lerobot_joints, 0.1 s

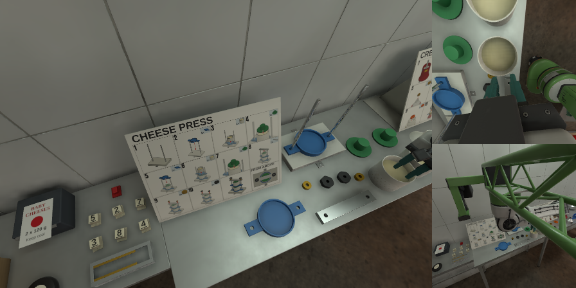R joints 100 90 -126 80 -83 54 -122, 561 -447 125, 0 0 -100, -99 -17 0, 27. Torso joints 606. Base. Camera 508 169 665, 52 -20 -83, -36 -93 0
{"j1.pos": 99.5, "j2.pos": 90.1, "j3.pos": -126.1, "j4.pos": 79.9, "j5.pos": -82.5, "j6.pos": 54.3, "j7.pos": -121.6, "grip.pos": 28, "t1.pos": 605.8, "forward.pos": 0.0, "left.pos": 0.0, "turn_left.pos": 0.0}

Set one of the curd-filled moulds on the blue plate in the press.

{"j1.pos": 102.0, "j2.pos": 89.5, "j3.pos": -125.6, "j4.pos": 76.0, "j5.pos": -80.7, "j6.pos": 55.2, "j7.pos": -127.7, "grip.pos": 28, "t1.pos": 605.8, "forward.pos": 0.0, "left.pos": 0.0, "turn_left.pos": 0.0}
